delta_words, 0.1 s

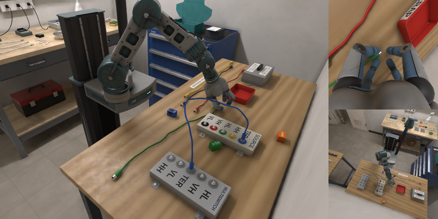R 295 552 830, 47 87 14, 77 -33 -55, 32, tips 0 -25 158, 25 0 157, 0 26 157, -26 0 158. Base. Camera 583, 1 58 81, 100 -2 0

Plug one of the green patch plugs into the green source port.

R left 1 up 6 away 2 tipaway 0 open 1i500500500m500499500r500500500 B500500500
